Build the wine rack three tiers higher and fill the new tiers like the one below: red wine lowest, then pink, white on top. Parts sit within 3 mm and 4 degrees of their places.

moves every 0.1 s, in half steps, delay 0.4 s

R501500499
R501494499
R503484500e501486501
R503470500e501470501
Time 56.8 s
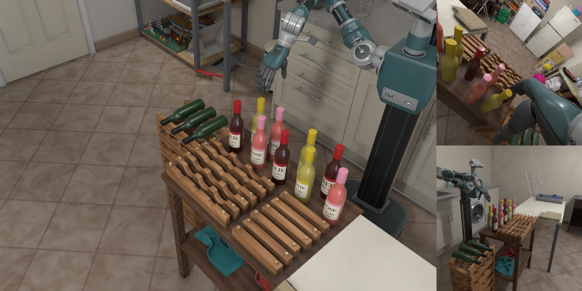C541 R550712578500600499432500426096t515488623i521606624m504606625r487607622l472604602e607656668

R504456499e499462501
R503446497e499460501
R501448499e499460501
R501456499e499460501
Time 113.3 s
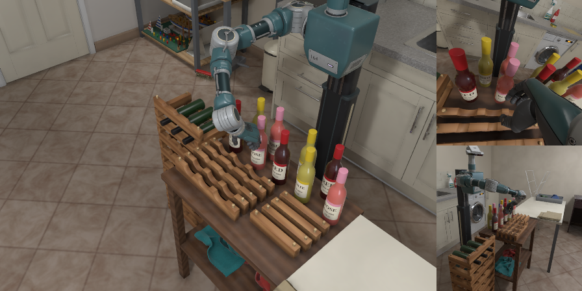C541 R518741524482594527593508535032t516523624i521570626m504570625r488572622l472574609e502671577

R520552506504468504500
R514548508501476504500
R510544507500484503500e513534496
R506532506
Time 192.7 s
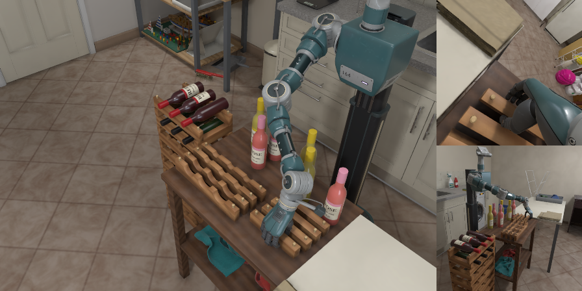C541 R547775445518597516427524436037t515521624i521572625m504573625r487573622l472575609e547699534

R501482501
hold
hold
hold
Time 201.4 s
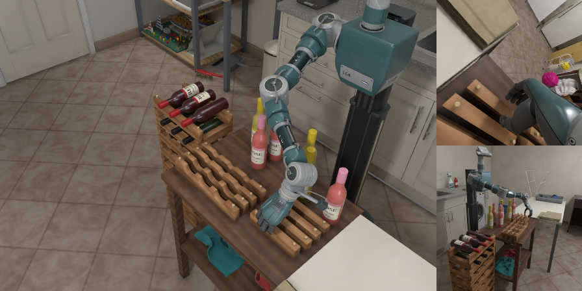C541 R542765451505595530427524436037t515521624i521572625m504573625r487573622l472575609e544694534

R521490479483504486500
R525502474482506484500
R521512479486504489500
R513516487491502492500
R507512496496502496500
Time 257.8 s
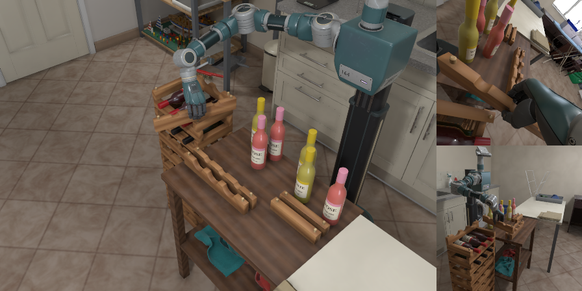C541 R474744575493599513538515409017t515533624i522565625m504565624r487570621l472572609e525676642

R477498537499538501500
R475496537500538500500
R476496535500538500500
R476496535499540501500
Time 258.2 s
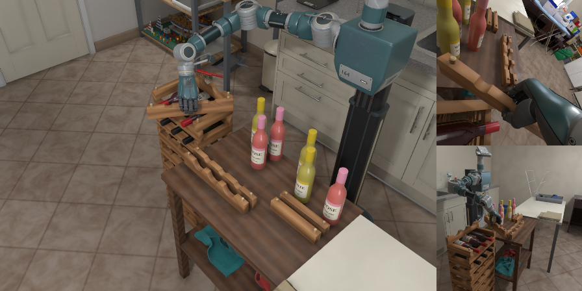C541 R468743583497599514511514402017t515533624i522565625m504565624r487570621l472572609e528675647

R477498537499538501500
R476498538499538501500
R476498535499538501500
R476496535499538501500
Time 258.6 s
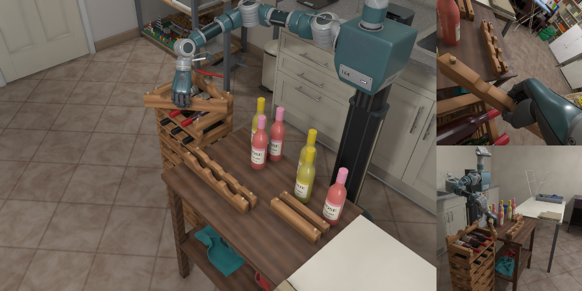C541 R462743591502599513482514402017t515533624i522565625m504565624r487570621l472572609e531673651

R477498537501538501500
R479498535501538501500
R480500531499534501500
R483502525499528501500
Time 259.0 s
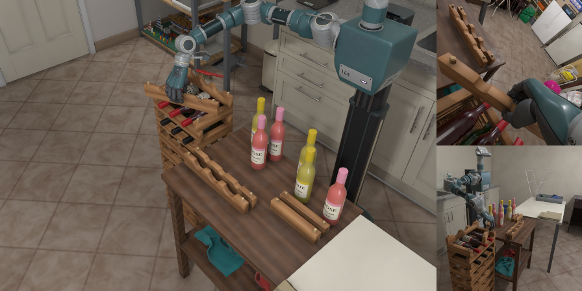C541 R457743599505599511455512411017t515533624i522565625m504565624r487570621l472572609e533672653

R492510517501518501500
R497516508501508501500
R501510501
R503502500500500500500
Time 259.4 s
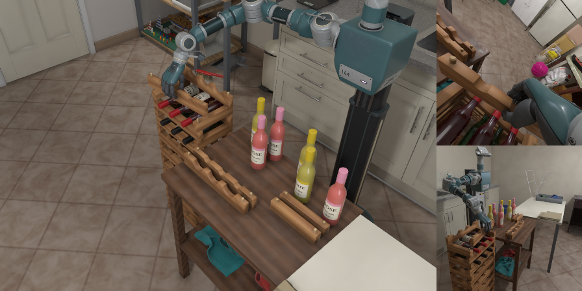C541 R452744607508599509432512427017t515533624i522565625m504565624r487570621l472572609e535671655

hold
hold
hold
hold
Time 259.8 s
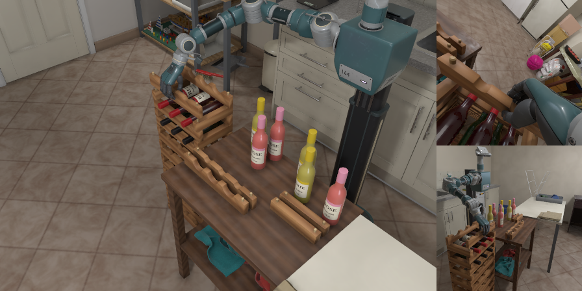C541 R450747609508599508426512433017t515533624i522565625m504565624r487570621l472572609e534672655

hold
R504496496
hold
hold
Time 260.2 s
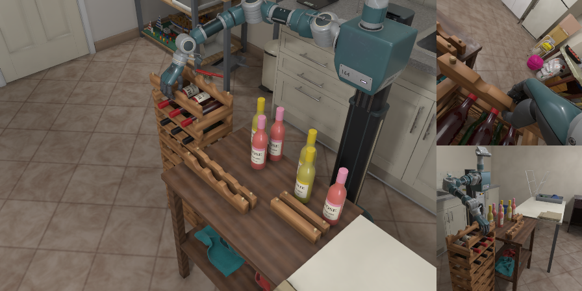C541 R450747609508599508426512433017t515533624i522565625m504565624r487570621l472572609e534672655

hold
R503498500499502501500
R506504500497502503500
R506508500499502504500
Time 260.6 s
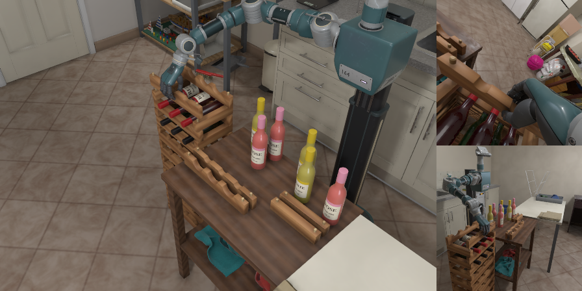C541 R450747609508599508426512433017t515533624i522565625m504565624r487570621l472572609e534672655

R506508500499502504500
R503506500
R504508501499500501500
R503510500
R504508501
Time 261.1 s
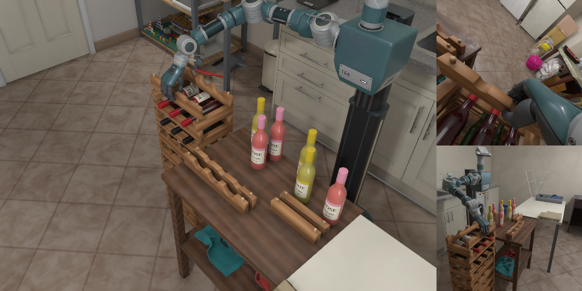C541 R450748609507600507426510434017t515533624i522565625m504565624r487570621l472572609e535672655

R506508500
R504508499
R504508499
R503504497
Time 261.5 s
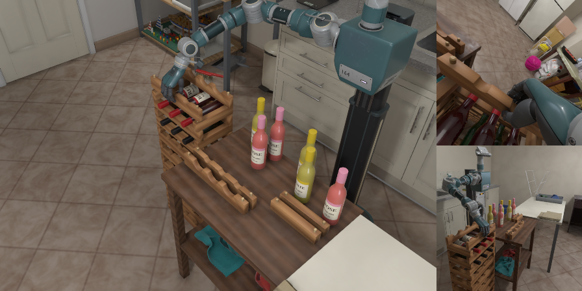C541 R450751609506600506425508434017t515533624i522565625m504565624r487570621l472572609e535672655

R504500499
R504498499
hold
hold
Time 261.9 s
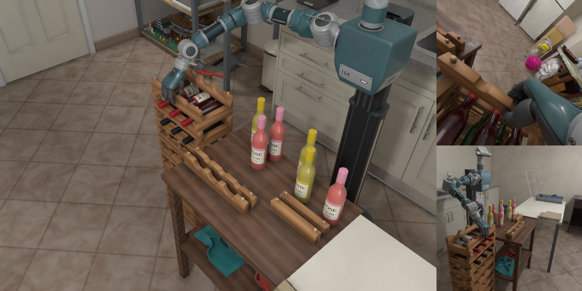C541 R450753609506600506425508434017t515533624i522565625m504565624r487570621l472572609e534672655

hold
Rt501512496i500494498m500495498
Rt500501500i500499500m500499500
Rt500499500i500501500m500501500r500501500l500501500
Rt500499500i500501500m500501500r500502500l500502500
Rt500498500i500502500m500502500r500503500l500503500
Rt500498500i500503500m500503500r500503500l500504500
Rt500493500i499505500m500505500r500504500l500504500
Rm500503500r500501500l500501500
Ri499501501r500499500l500498500
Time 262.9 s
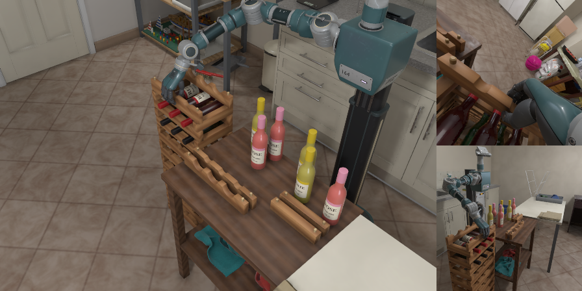C541 R450753609506600506425508434021t515531624i522567625m504566625r487571622l472573609e534673655

Rt500498500r500497500l500497500
hold
Rt500499500
hold
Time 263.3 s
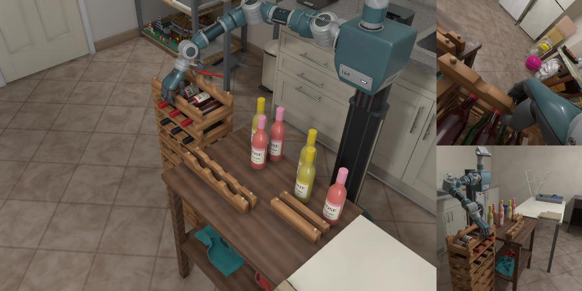C541 R450753609506600506425508434032t515524624i522571625m504571625r487574622l472577609e534673655

hold
R504474499t500495500i500505500m500505501r500504500l500504500
R506446497t500490500i500510500m500510501r500510500l500509500
R514424489494496497500t500485500i500515499m500515500r500514500l500514500
R528418477490490493500t500484500i500516500m500516500r500516500l501513499
R549426459484484487500i500511500
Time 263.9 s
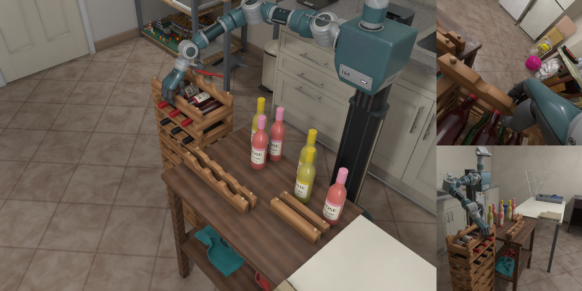C541 R450753609506600506425508434033t515523624i521570626m504571625r487572622l472574610e534673655

R566440445482480482500l500504498
R578454436480478480500
R582464432480476477500
R585470432479476476500
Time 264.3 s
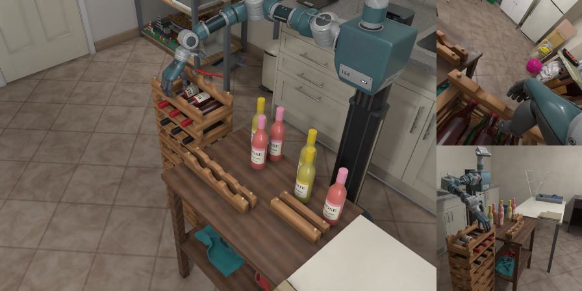C541 R453740607508600503428507431062t515508625i521586626m504586625r487586622l472589609e537669658

R583476431480476475500
R585478432482476473500
R583478431483474472500
R585476429484474473500
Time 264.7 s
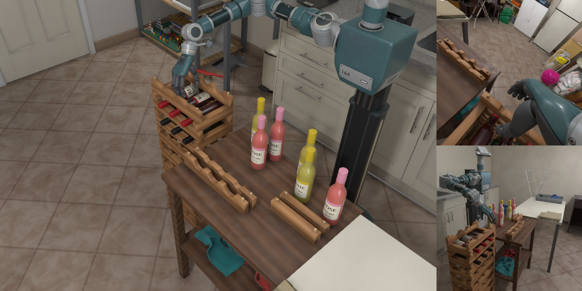C541 R469729593522597491441506420074t515503624i521591626m504591626r487592622l473589609e540667660

R585478429486476472500
R585478429489476472500
R583478431489476472500
R585478429490476470500
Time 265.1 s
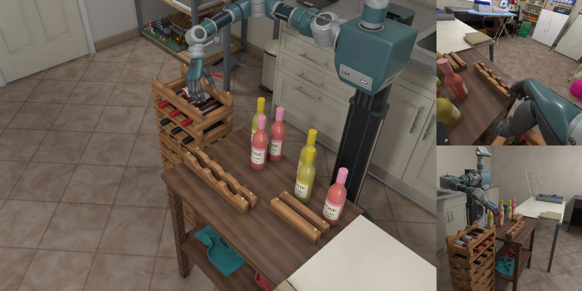C541 R487724578542589484458504409074t515502624i521591626m504591626r487592622l473589609e538668659

R585478429491476469500e466516460
R583478428493476470500e467520456
R582478429494478472500e466526449
R576484438497478475500e469526449
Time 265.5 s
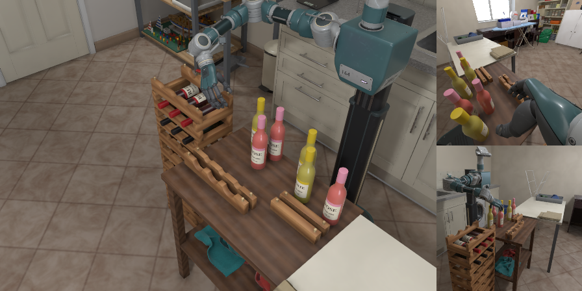C541 R505718563562577486476502403074t515502624i521591626m504591626r487592622l473589609e533671654

R564486448497482477500
R545496463499488484500
R528506480500494492500
R513506493
